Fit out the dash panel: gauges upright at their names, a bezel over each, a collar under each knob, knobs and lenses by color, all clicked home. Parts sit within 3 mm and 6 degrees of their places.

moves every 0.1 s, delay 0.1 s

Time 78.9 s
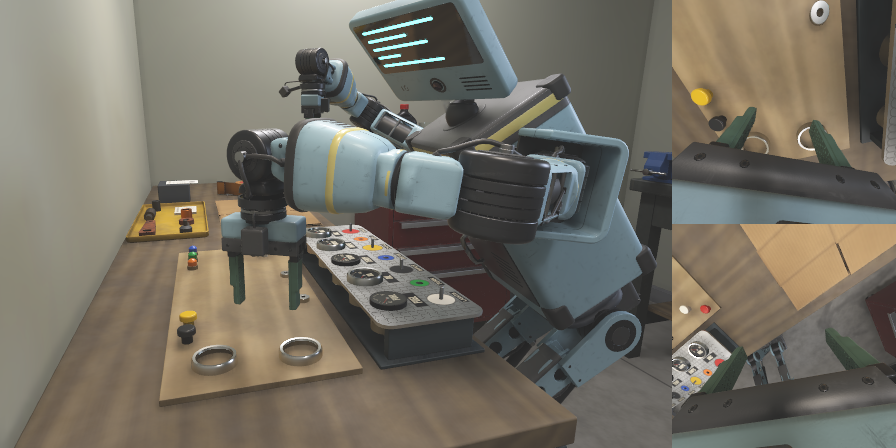C513 R485522575500600500510500600110e528503629 L475569405499600500597501476075e545522375

B477534486
B478533486
B480531487
B483527489
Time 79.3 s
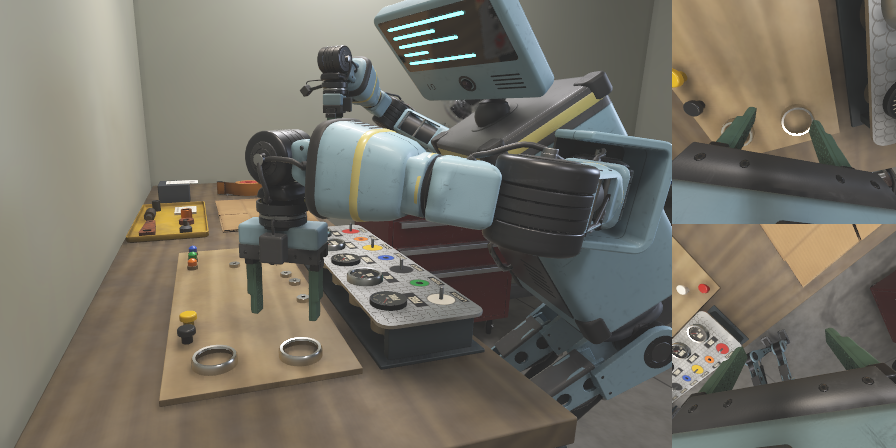C513 R500522566500600500514500599110e545503618 L482569397499600500596501472075e551522364

B485522491
B488517493
B492512496
hold
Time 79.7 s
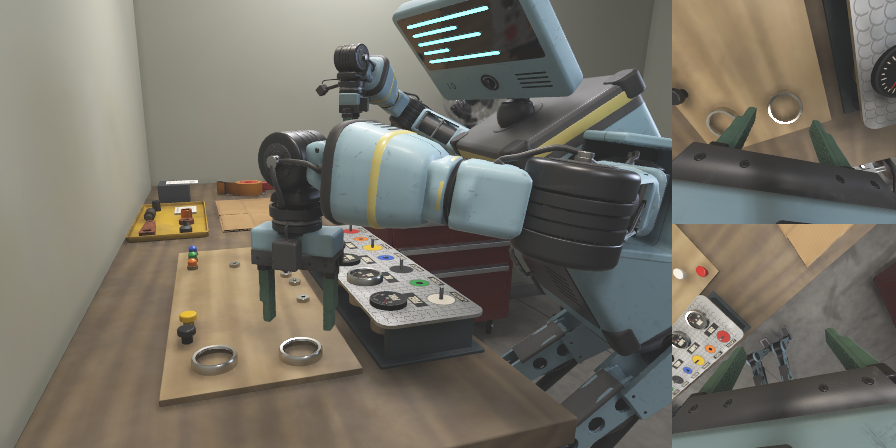C513 R510522559500600500517500599110e556503611 L487569391499600500595501469075e555522356

hold
hold
hold
hold
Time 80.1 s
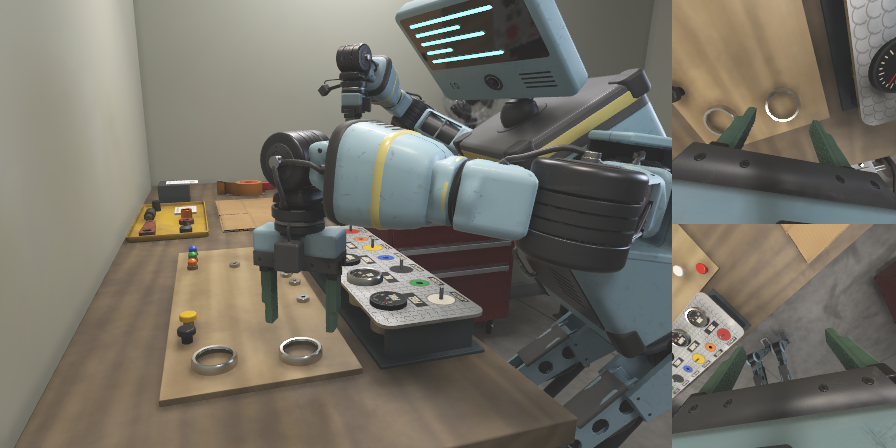C513 R510522559500600500517500599110e557503609 L488569390499600500595501469075e556522355

hold
hold
L499507502
L498514503
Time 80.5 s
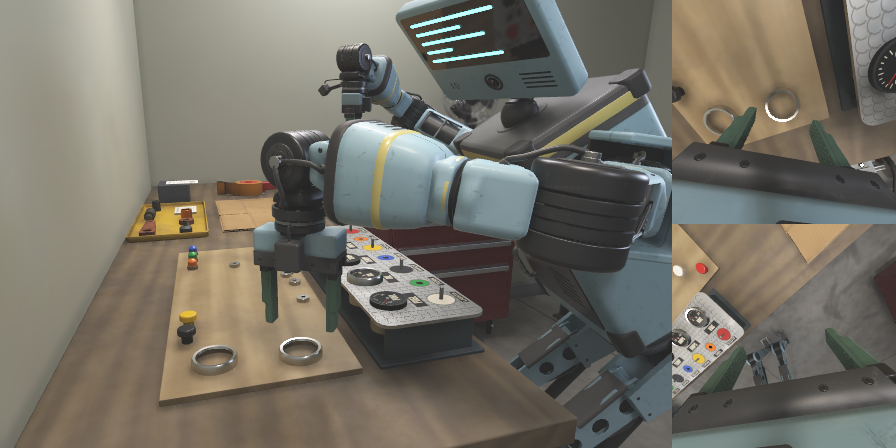C513 R511522558500600500517500599110e557503609 L488569390499600500595501469075e556522355

L498514502500500499500
L499509501
L499505501
hold
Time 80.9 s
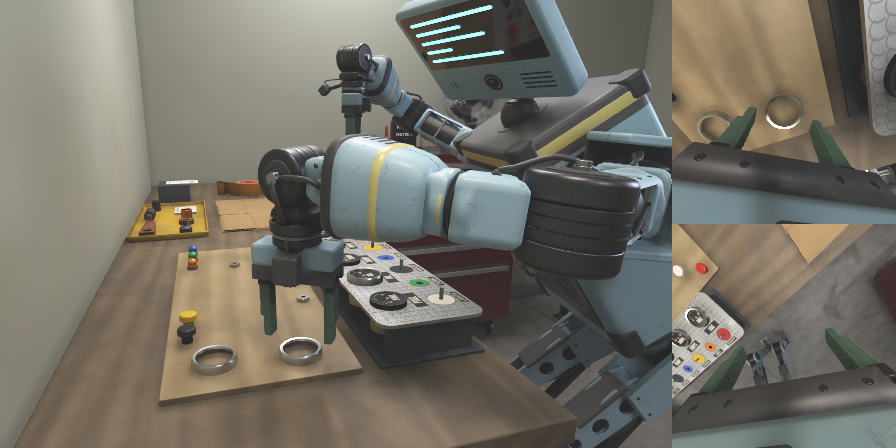C513 R511522558500600500517500599110e557503609 L487575391500600500595500469075e555525355

hold
L501507501
L501514502
L500513502
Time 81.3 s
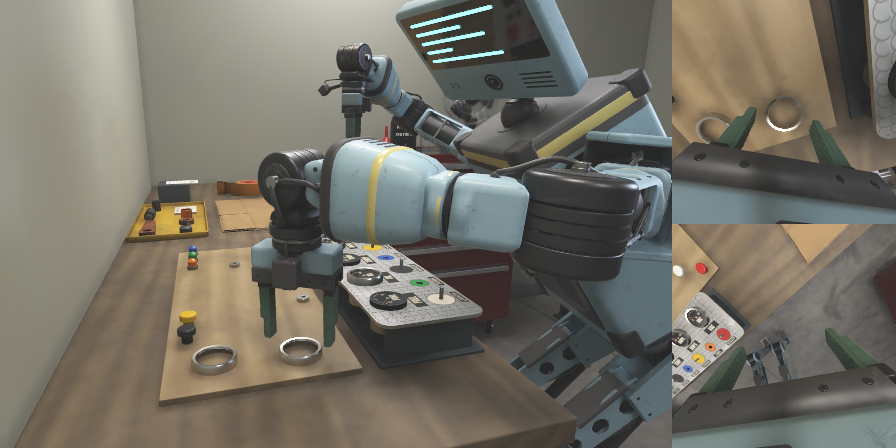C513 R511522558500600500517500599110e557503609 L487576391500600500595500469075e555525355

L500508501
L500504500
hold
hold
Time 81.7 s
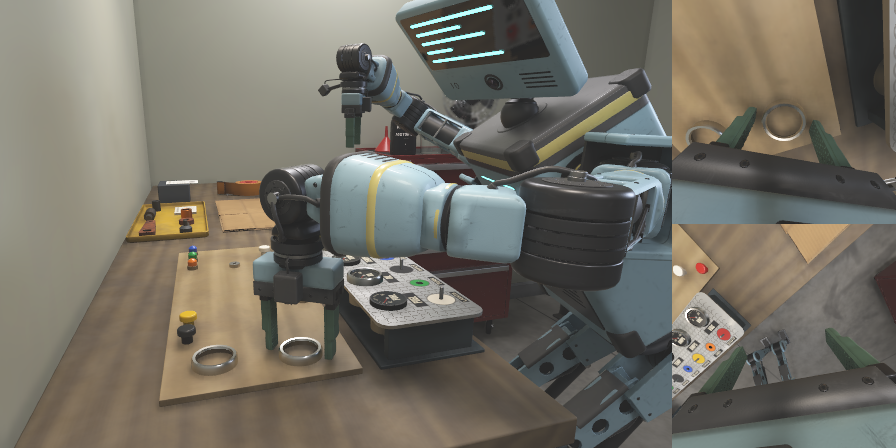C513 R511522558500600500517500599110e557503609 L487580392500600500595500469075e555527355

L500500500500500500472
hold
hold
hold
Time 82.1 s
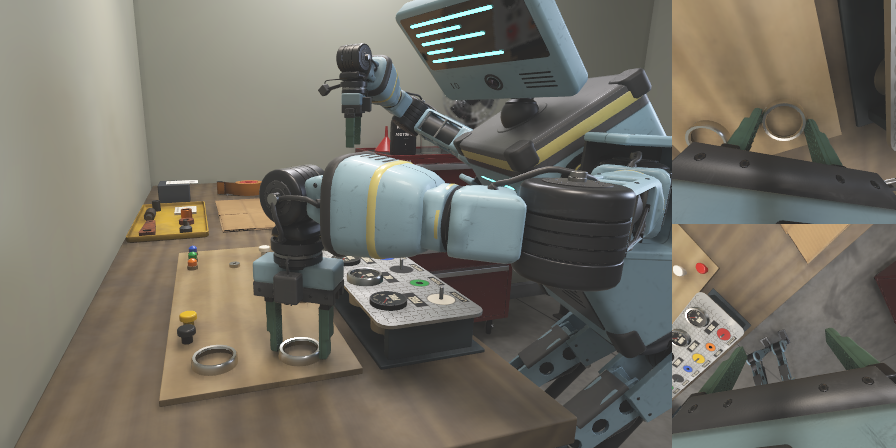C513 R511522558500600500517500599110e557503609 L487580392500600500595500469059e555527355

hold
hold
L501487500
L504472502
L514461506e506483496
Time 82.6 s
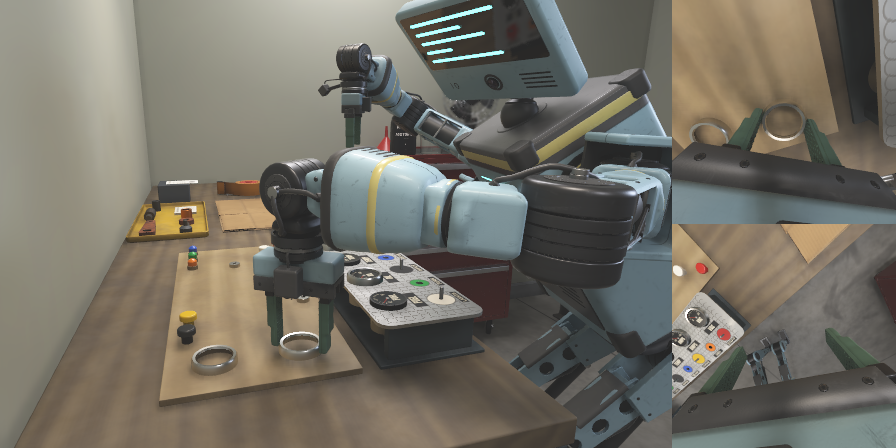C513 R511522558500600500517500599110e557503609 L487576392500600500595500469059e555526355

L526458511e511482493
L538468515e517488489
L545484519e518494488
L547496520e518499488
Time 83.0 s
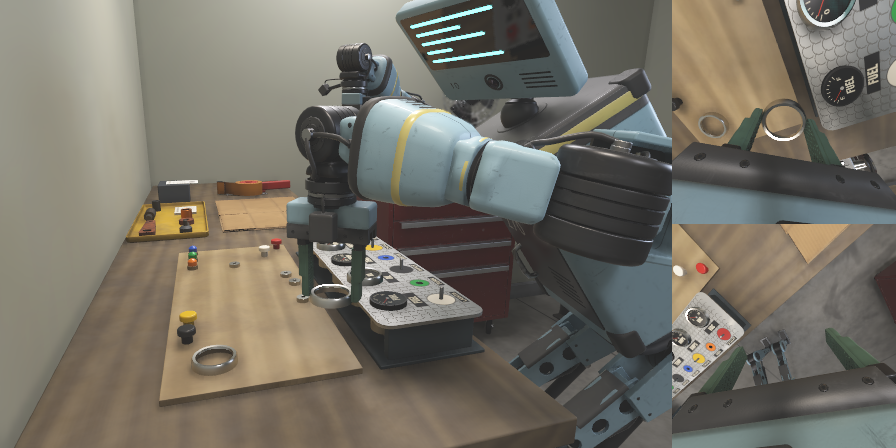C513 R511522558500600500517500599110e557503609 L500561397499600500595501469059e559520352

L544502519
L533505514
L521505509
L510503505
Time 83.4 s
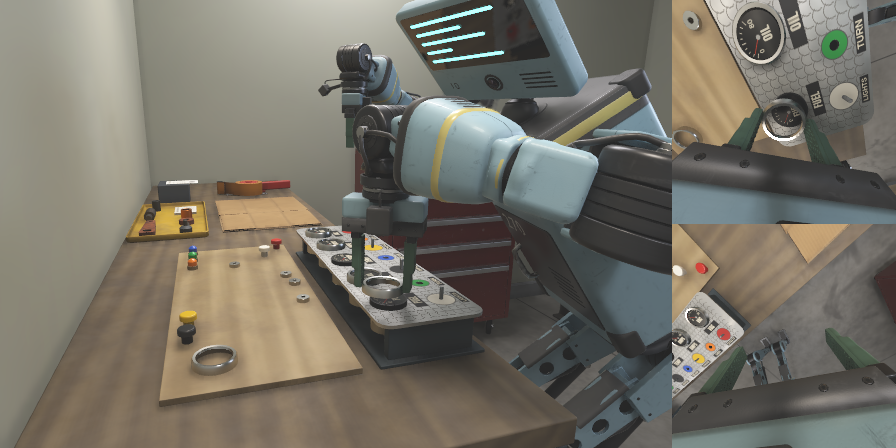C513 R511522558500600500517500599110e557503609 L517562405499600500595501469059e566520348

L503502501
hold
L500501500
hold
hold
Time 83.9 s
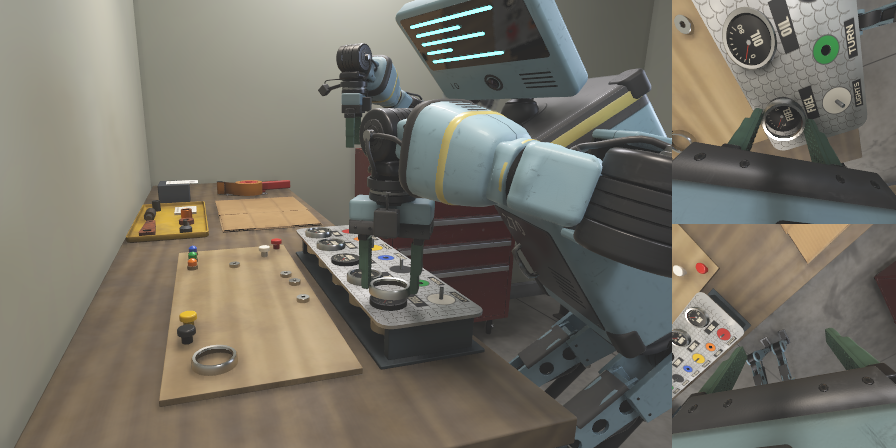C513 R511522558500600500517500599110e557503609 L518563405500600500595501469059e567521347

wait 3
L499503500
L499506500
L500508500
L500508500
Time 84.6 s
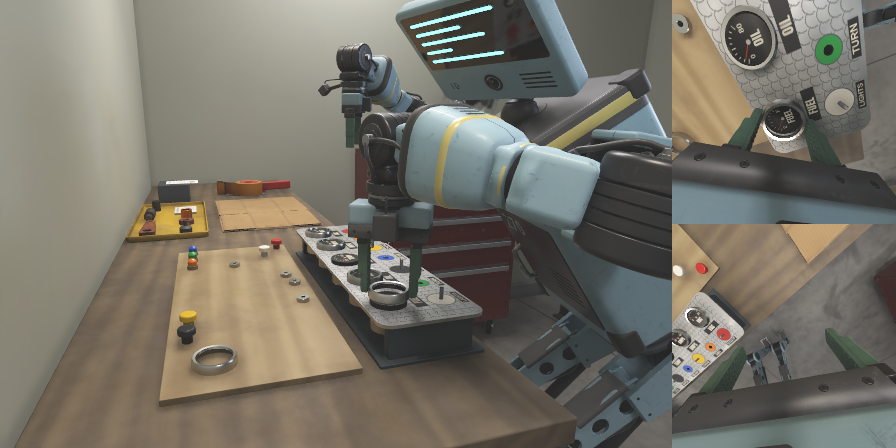C513 R511522558500600500517500599110e557503609 L518564405500600500595500469059e567521347

L500507500
L500508500
L500510500
L500515500
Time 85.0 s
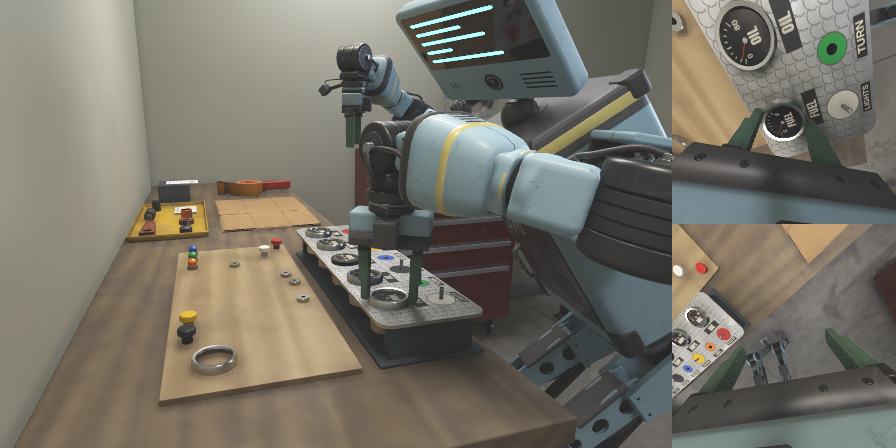C513 R511522559500600500517500599110e557503609 L518567405499600500595501469059e567522347

L500516500
L500514500
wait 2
L500507500
L500503500
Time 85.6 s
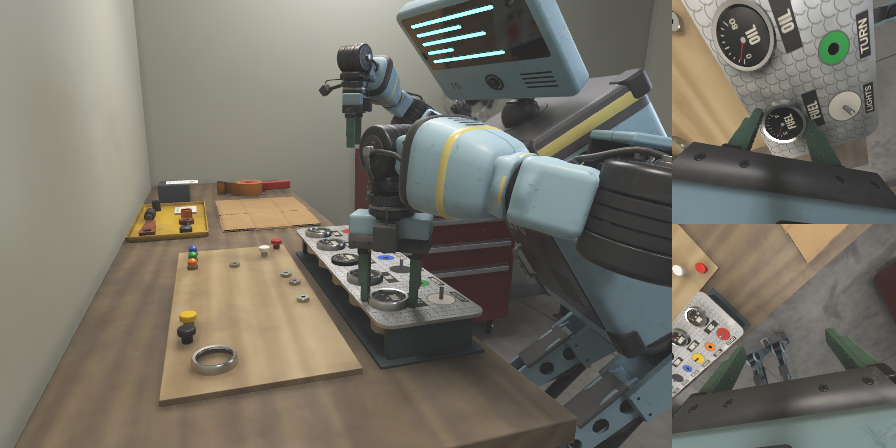C513 R511522559500600500517500599110e557503609 L518568405499600500595501469059e567523347

L500501500500500500500
L500499500
hold
hold
L500499500500500500510
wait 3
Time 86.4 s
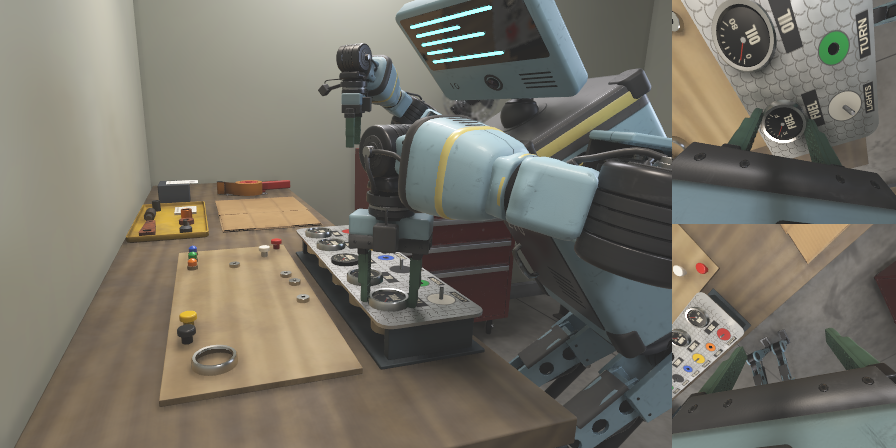C513 R511522558500600500517500599110e557503609 L518568405499600500595501469059e567523347

hold
hold
L500497500
L500491500
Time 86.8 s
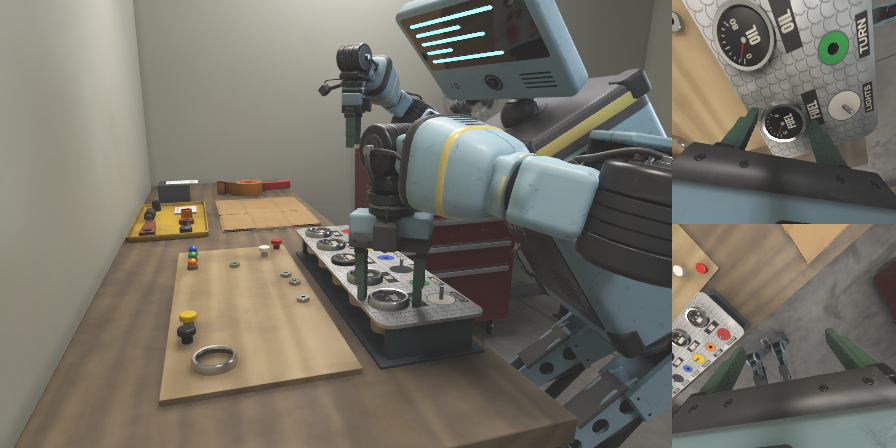C513 R511522558500600500517500599110e557503609 L518567405499600500595501469069e567523347

L498488500e499492502
L495490498
L482493494500498500506
L463497488500496500500
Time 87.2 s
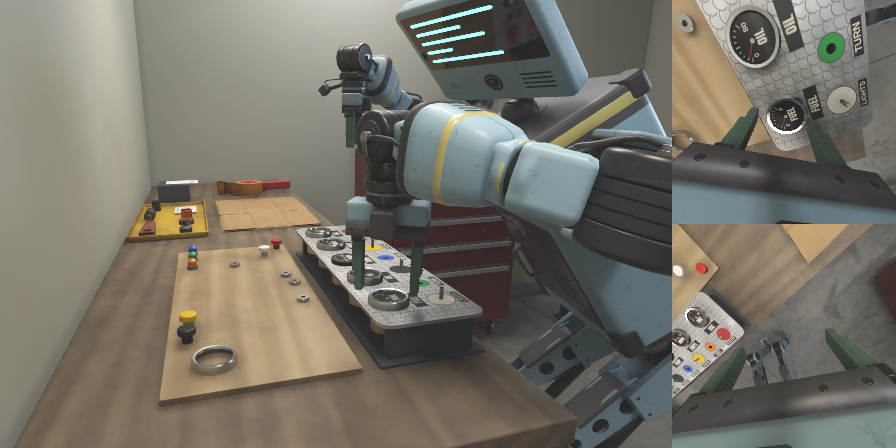C513 R511522558500600500517500599110e557503609 L516563405499600500595501469071e567520347

L448501484500495500500
L442503482500494500500e476497518
L439505481500494501500
L438508481500494501500
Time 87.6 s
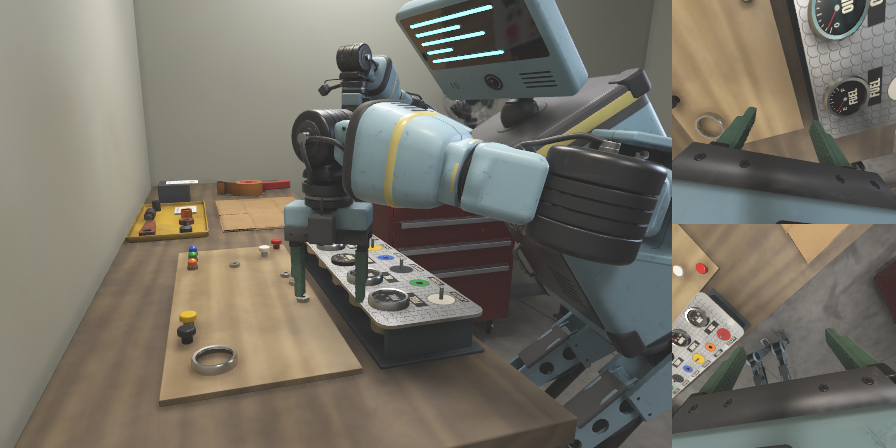C513 R511522558500600500517500599110e557503609 L493563397500600500597500477075e558520353

L443511482500494501500
L450510484500494501500
L454509486500495501500
L461509489499496501500
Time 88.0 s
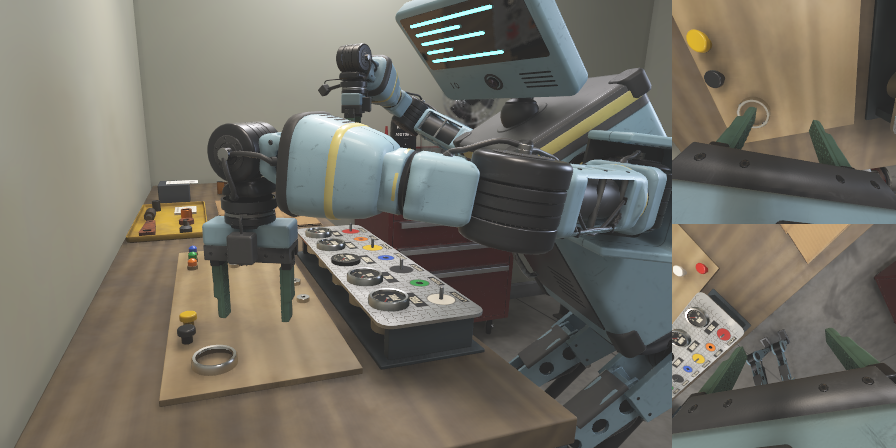C513 R511522558500600500517500599110e557503609 L470567389500600501599500486075e545521366

L469511491499497501500
L481510494
L492506497
L498503499
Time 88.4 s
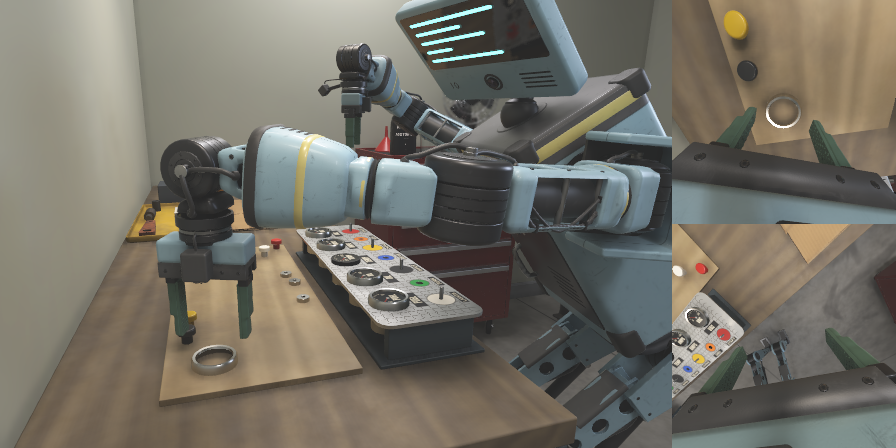C513 R511522558500600500517500599110e557503609 L459572386500600500599500489075e536523378

L500502500500499501500
hold
hold
L500507499e500500499
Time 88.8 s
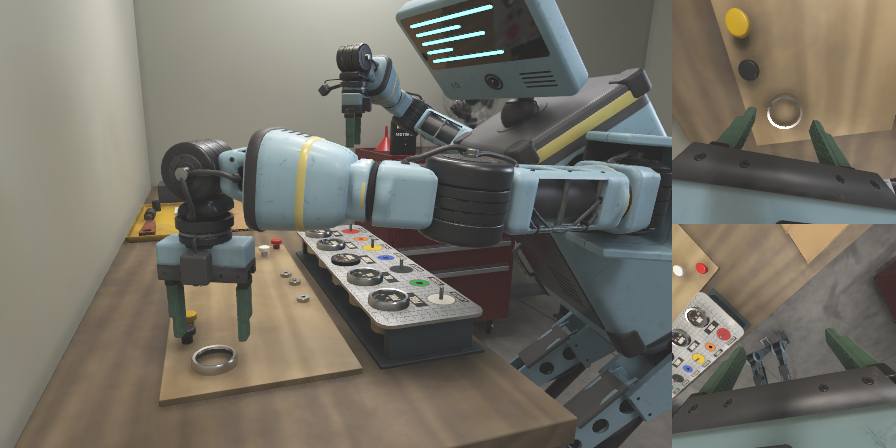C513 R511522558500600500517500599110e557503609 L459572386499600500599501490075e536524378

L501515498499500499500e499503500
L501518498
L500517499
L500512499
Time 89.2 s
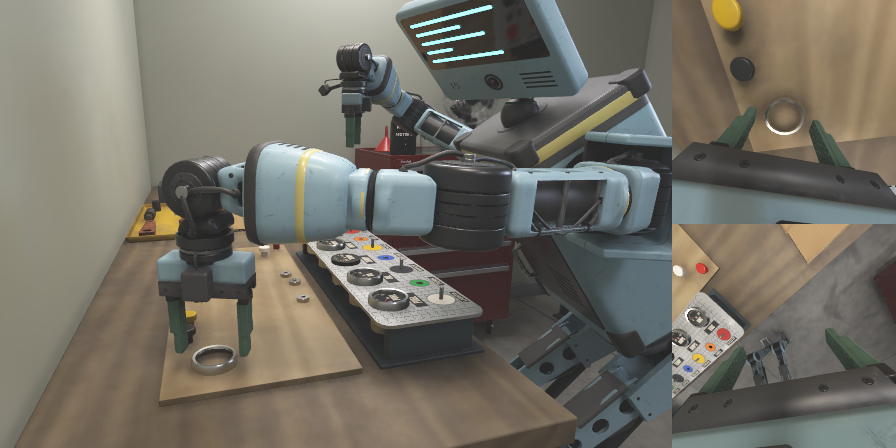C513 R511522558500600500517500599110e557503609 L459578385500600499599500490075e536525378

L500505500
hold
hold
L500501500500500500472
hold
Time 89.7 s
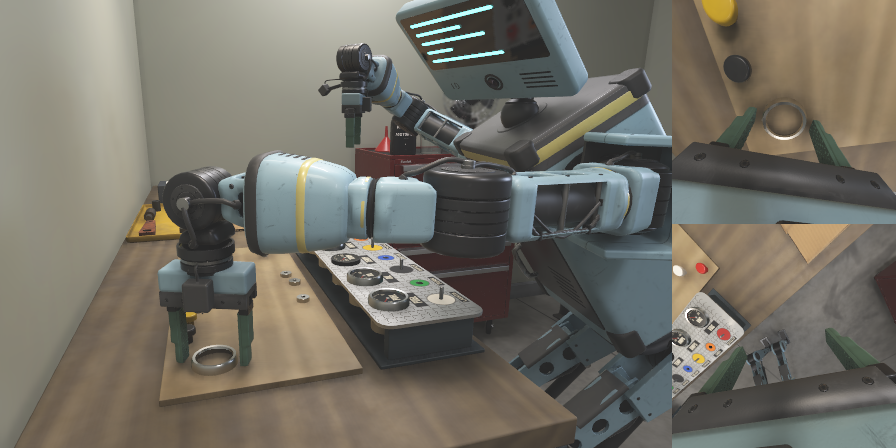C513 R511522558500600500517500599110e557503609 L459581385500600499599500490075e536527378

L500500500
hold
hold
hold
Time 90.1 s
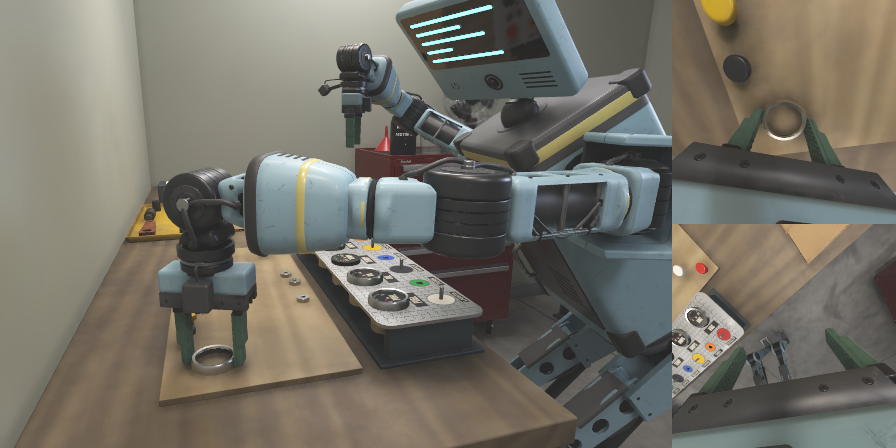C513 R511522558500600500517500599110e557503609 L459581385500600499599500490059e536527378

L501487501
L503473504
L510461516
L519457528e508478490
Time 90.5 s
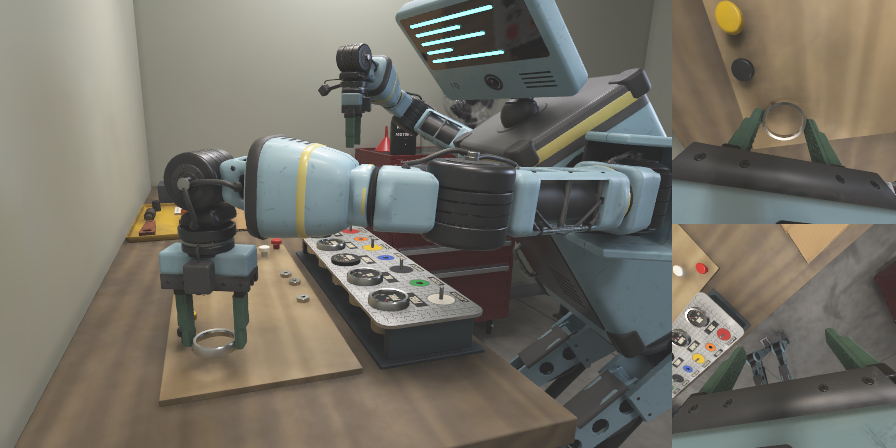C513 R511522558500600500517500599110e557503609 L460573387500600500600500490059e536524377

L527466539e510482487
L533480547e509489489
L535492549
L535498550
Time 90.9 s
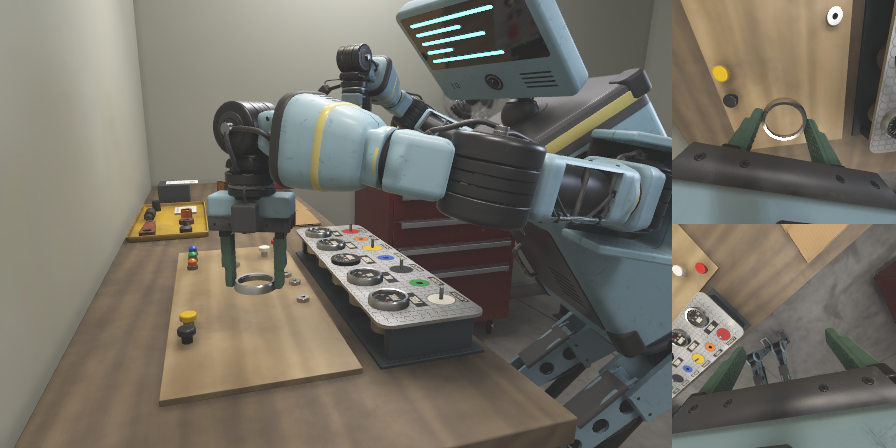C513 R511522558500600500517500599110e557503609 L472560405499600499599501490059e540517372

L534501551
L534502551
L534504552500501499500e494496511
L534504551
